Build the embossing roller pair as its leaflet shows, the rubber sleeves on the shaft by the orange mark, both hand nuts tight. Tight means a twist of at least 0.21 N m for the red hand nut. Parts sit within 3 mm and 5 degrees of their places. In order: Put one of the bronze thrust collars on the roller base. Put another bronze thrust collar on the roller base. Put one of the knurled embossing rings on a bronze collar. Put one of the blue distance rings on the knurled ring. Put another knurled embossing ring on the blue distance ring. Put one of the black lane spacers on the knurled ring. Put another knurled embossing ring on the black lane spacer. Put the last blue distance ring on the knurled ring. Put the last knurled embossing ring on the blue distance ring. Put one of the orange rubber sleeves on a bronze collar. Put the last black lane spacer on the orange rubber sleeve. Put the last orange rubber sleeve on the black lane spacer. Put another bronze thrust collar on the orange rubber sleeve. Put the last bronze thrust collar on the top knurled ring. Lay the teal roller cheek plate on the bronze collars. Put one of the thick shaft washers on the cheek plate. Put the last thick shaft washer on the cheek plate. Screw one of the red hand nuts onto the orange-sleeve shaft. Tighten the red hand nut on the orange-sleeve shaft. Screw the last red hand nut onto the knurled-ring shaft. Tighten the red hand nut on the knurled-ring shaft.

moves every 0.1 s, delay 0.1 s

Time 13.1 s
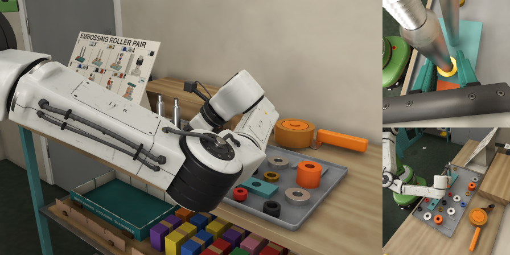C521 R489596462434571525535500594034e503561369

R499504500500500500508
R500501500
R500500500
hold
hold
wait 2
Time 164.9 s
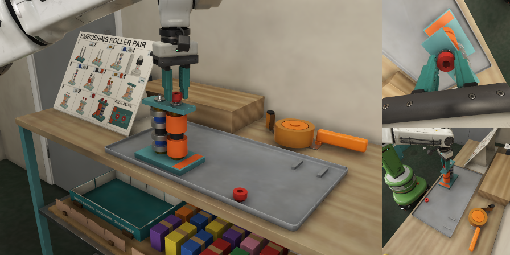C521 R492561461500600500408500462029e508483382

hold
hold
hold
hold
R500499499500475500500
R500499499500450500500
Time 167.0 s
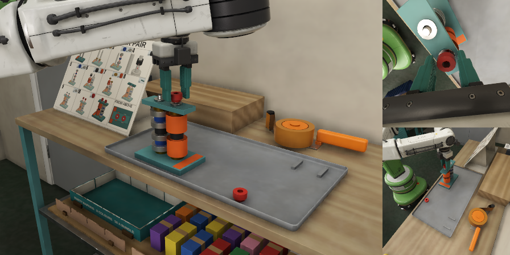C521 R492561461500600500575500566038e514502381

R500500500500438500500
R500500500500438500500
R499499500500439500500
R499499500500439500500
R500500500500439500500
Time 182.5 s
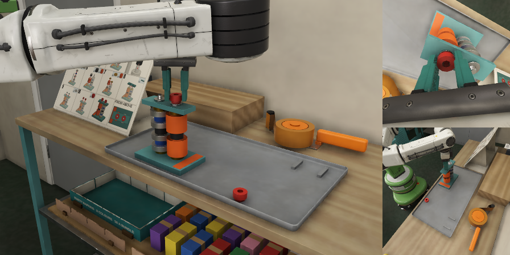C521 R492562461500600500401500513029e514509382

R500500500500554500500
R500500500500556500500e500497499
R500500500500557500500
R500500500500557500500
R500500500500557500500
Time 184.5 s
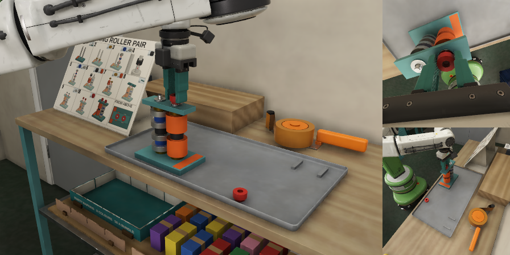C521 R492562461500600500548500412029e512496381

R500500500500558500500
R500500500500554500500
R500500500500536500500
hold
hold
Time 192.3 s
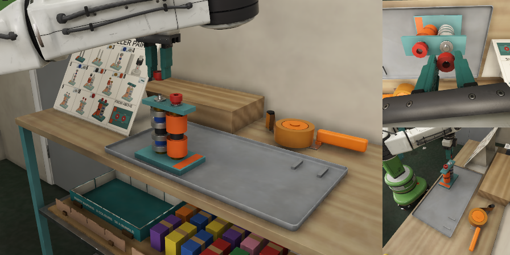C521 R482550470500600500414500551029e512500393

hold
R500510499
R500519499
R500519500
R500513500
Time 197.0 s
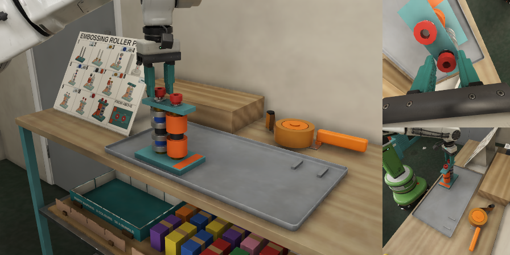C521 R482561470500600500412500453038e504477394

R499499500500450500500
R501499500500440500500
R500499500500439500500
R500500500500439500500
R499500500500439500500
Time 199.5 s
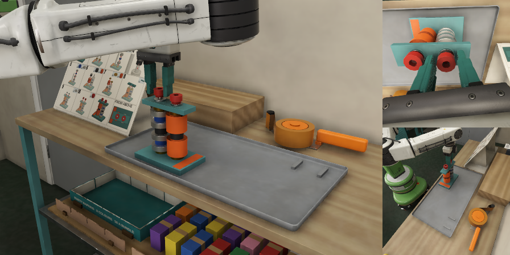C521 R482561470500600500405500531038e513507393

R500499500500461500500
R500500500500484500500
hold
hold
hold
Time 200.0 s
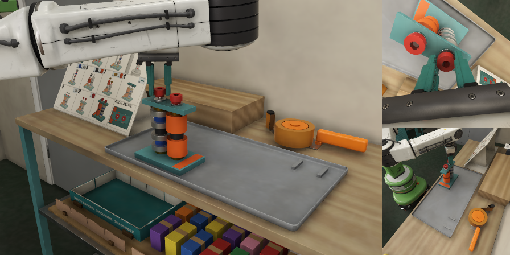C521 R481561470500600500400500496029e513508393

R500499500500503500500
R500499500500523500500
R500500500500546500500
R500500500500558500500
R500500500500561500500
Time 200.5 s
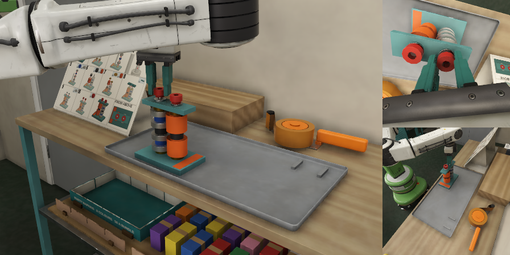C521 R482561470500600500413500549029e513506393

R500500500500562500500
R500500500500561500500
R500499500500561500500
R500499500499561500500
R500499500499562500500
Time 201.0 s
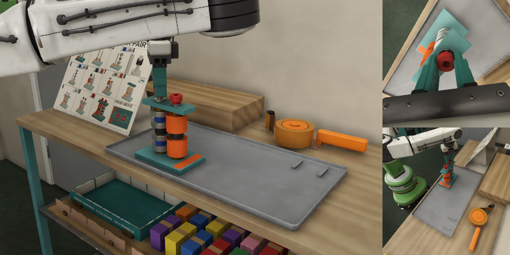C521 R482561470500600500495500600029e512503393

R500499500500562500500
R500499500500561500500
R500499500500561500500
R500499500500561500500e499494500
R500499500500561500500
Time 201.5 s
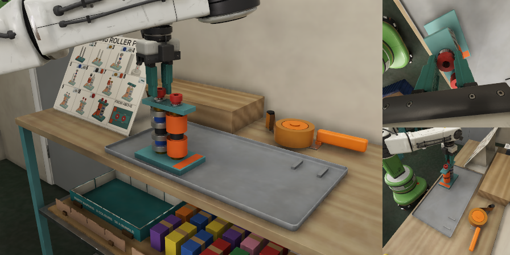C521 R482561469500600500593500538029e512497393

R500499500500562500500
R500499500500562500500
R500499500500561500500
R500499500500561500500
R500499500500561500500
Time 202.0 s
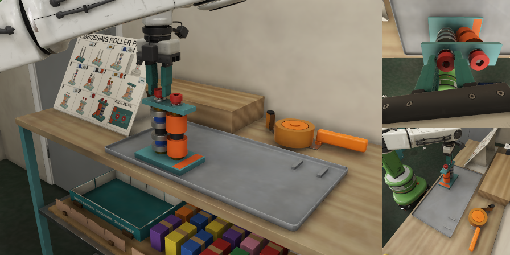C521 R481561469500600500574500433029e510492393

R500499500500562500500
R500499500500562500500
R500499500500561500500
R500499500500561500500
R500499500500561500500
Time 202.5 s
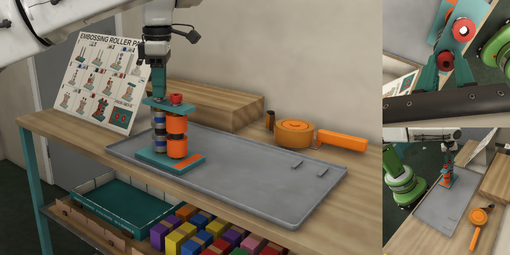C521 R481561470500600500472500404029e508484393

R500499500500561500500
R500499500500559500514
R500499500500539500509
R500499500500516500500
hold
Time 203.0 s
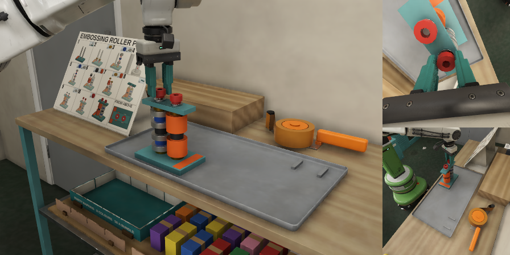C521 R481561470500600500412500453040e505478394

hold
hold
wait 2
R500500499500475500500e509521497
R500500499500450500500
R501500500500440500500
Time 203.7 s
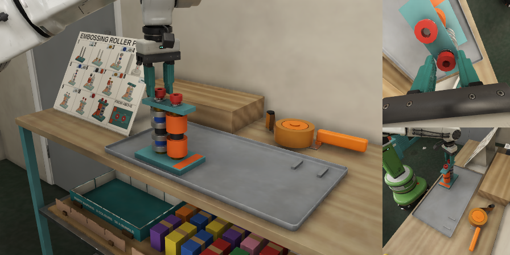C521 R481561469500600500425500433038e508484393

R499499501500439500500
R499500500500439500500
R500500499500438500500
R500499500500438500500
R500500500500439500500
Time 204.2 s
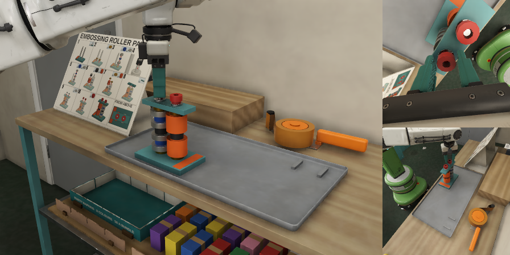C521 R481561469500600500516500401038e510490393

R499500500500439500500
R500500500501439500500
R500500500501439500500
R500500499500439500500
R500499500500439500500
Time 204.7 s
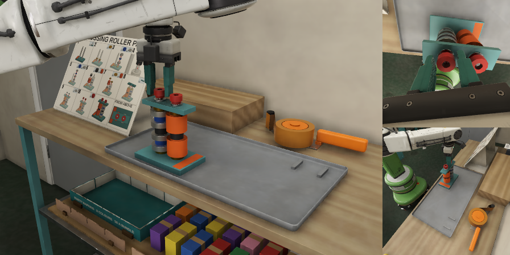C521 R482561470500600500598500482038e512497393

R500500500500439500500
R499500500500440500500
R499500500500441500500e501504500
R500499500500440500500
R500499499500439500500
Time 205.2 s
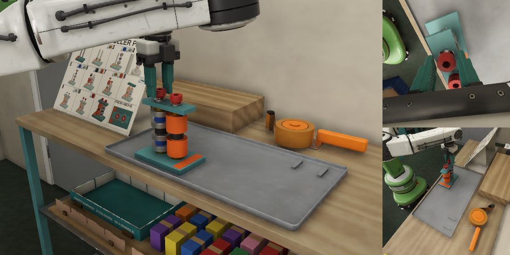C521 R481561470500600500569500573038e512501393

R500500500500439500500
R500500500500439500500
R500500500500439500500
R500500500500439500500
R500500500500439500500
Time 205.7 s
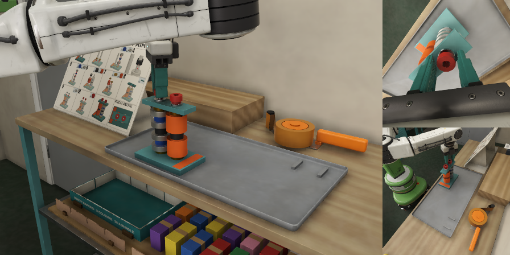C521 R482561469500600500455500589038e513505393

R500499500500439500500
R500499500500438500500
R499500500500441500481
R499500500500461500500
hold
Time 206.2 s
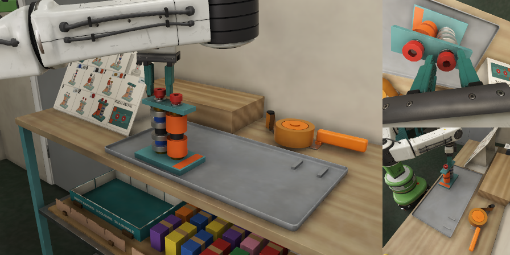C521 R481561470500600500400500503038e513508393

R500499500500497500500
hold
hold
hold
hold
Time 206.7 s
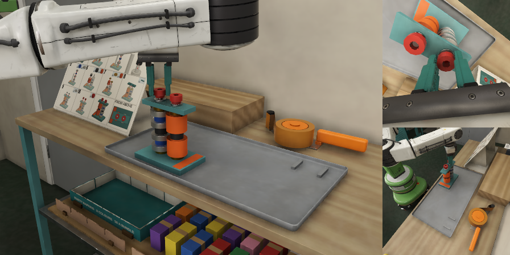C521 R482561470500600500400500496029e513508393

R500500499500503500500
R500500499500523500500
R500500500500546500500
R500500500500558500500
R500500500500561500500
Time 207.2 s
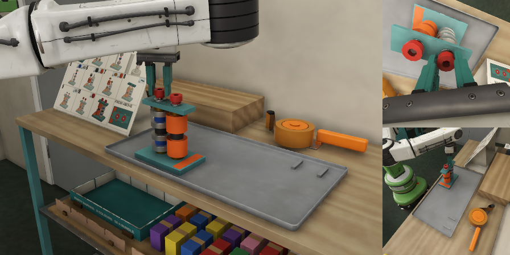C521 R482561470500600500408500539029e513506393

R500500499500562500500
R500500499500562500500
R500500500500561500500
R499500500500561500500
R499500500500561500500e499496501
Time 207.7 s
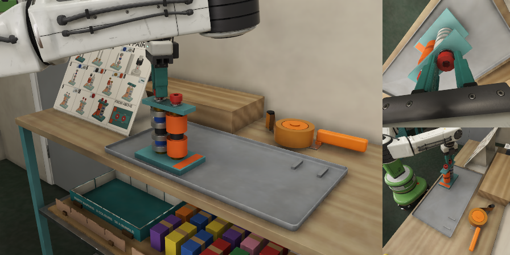C521 R482561470500600500484500599029e512503393

R499500500500561500500
R500500500500561500500
R500500500500562500500
R500500500500562500500
R500500500500561500500
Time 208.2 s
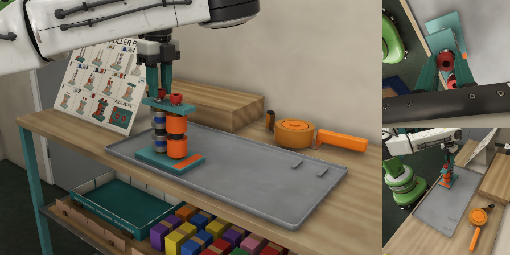C521 R482561469500600500588500548029e512498393

R500500500500561500500
R500500500500561500500
R500500500500562500500
R500500500500562500500
R500500500500561500500
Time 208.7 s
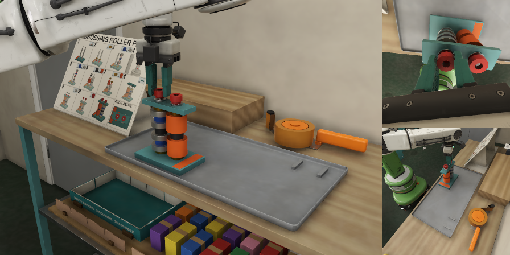C521 R481561469500600500581500441029e510492393

R500500500500561500500
R500500500500561500500
R500500500500561500500
R500500500500562500500
R500500500500562500500
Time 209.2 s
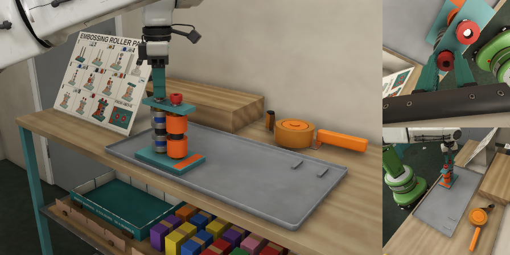C521 R481561470500600500483500401029e508484393

R500500500500561500500
R500500500500558500515
R500500500500539500509
R500499499500516500500
hold
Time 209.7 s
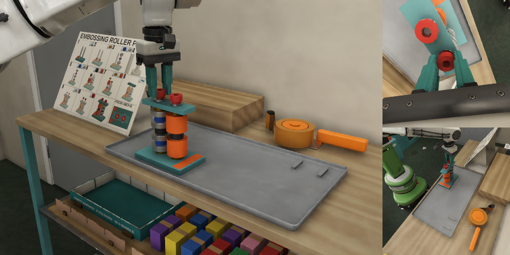C521 R481561470500600500412500453029e505478394

hold
R500500500
hold
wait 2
R500499500500475500500e510523497
R500499500500450500500
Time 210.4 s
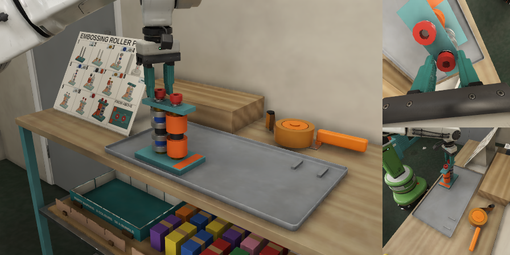C521 R481561469500600500414500450038e506481394

R501501500500440501500
R499500500500439500500
R499500500500439500500
R500499500500439500500
R500500500500439500500
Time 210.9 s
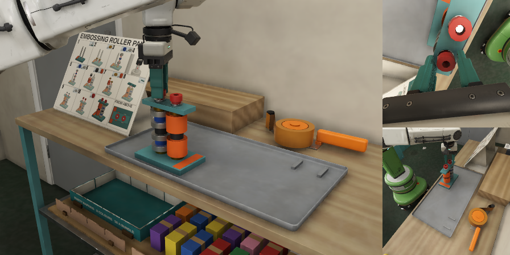C521 R481561470500600500505500400038e510491393

R500500500501439500500
R499500500501438500500
R500500500500438500500
R500500500500439500500
R500499500500439500500
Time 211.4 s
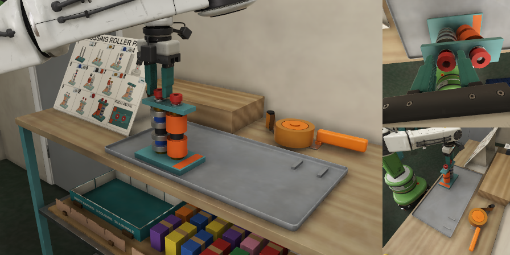C521 R481561470500600500592500461038e511497393

R500499499501439500500
R500500500501439500500
R500500500500440500500e501504500
R500500500500441500500
R500500500500441500500
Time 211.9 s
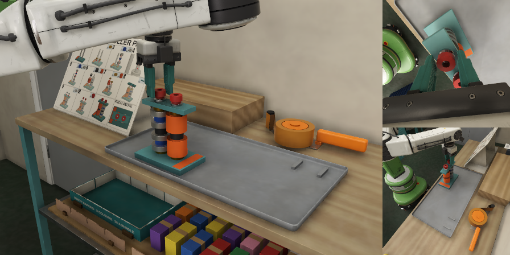C521 R482561470500600500576500565038e512501393

R500500500500440500500
R499499500500439500500
R499499500500438500500
R500500500500438500500
R500500500500439500500
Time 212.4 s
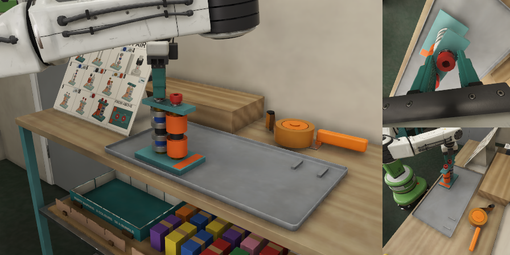C521 R481561470500600500486500599038e513504393

R500500500500439500500
R500499499500439500500
R500500499500439500500
R500500500500441500481
R499500500500461500500
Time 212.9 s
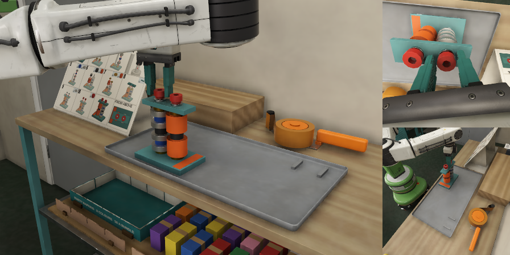C521 R482561469500600500402500520038e513508393

R499499500500485500500
R500499500500497500500
hold
hold
R500500500500503500500
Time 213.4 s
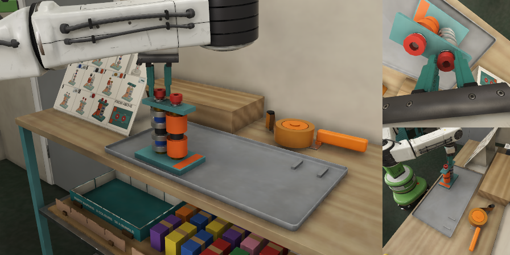C521 R482561470500600500400500496029e513508394

R500500500500523500500
R500500500500546500500
R500500500500558500500
R500500500500561500500
R500500500500561500500
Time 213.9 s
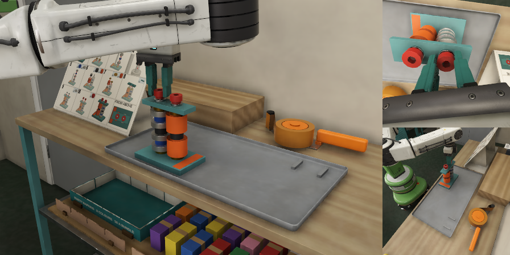C521 R481561470500600500413500549029e513506393

R500500500500561500500
R500500500500562500500
R500500500500562500500
R500500500500561500500
R500500500500561500500e499495500
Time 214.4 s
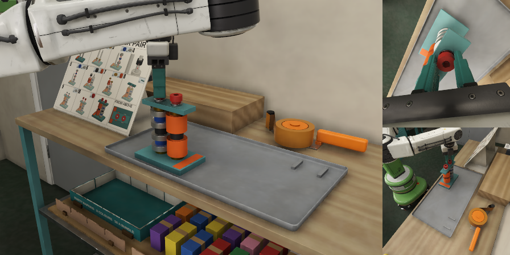C521 R481561470500600500518500598029e512502393

R500500500500561500500
R500499500500561500500
R500499500500562500500
R500499500500562500500
R500499500500561500500
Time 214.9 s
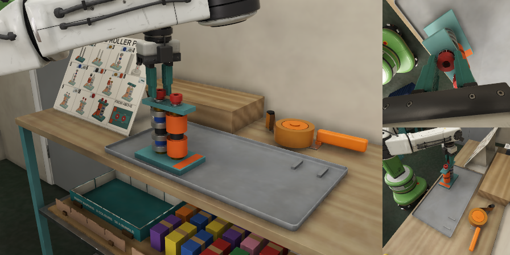C521 R481562470500600500596500527029e512497393

R500499500499561500500
R500499500499561500500
R500499500500562500500
R500499500500562500500
R500499500500561500500
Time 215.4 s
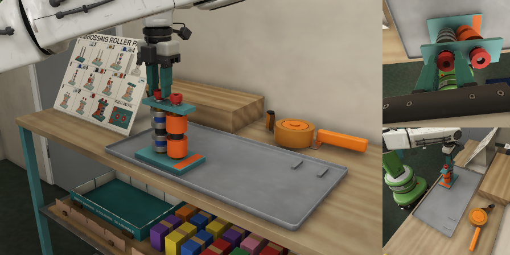C521 R482562470500600500566500425029e510491393

R500499500500561500500
R500499500500561500500e496489502
R500499500500561500500
R500499500500561500500
R500499500500562500500
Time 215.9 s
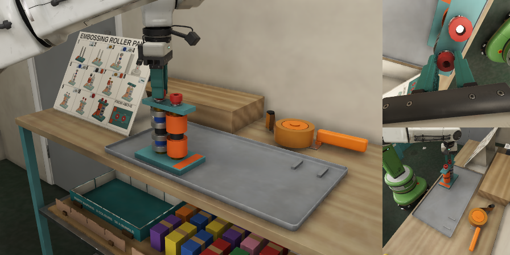C521 R482562470500600500462500408029e507484393

R500499500500559500514
R500499500500539500509
R500499500500516500500
hold
hold
